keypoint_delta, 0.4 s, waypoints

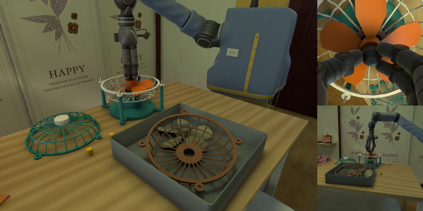R -116 219 778, 0 100 0, 23 0 -97, 19, tips 0 -22 176, 15 19 178, -15 20 178. Base. Camera 384, 0 43 90, 100 1 0

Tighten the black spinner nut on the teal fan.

R502500499520501483478501517t500514495i500490497m500490497 B500500500
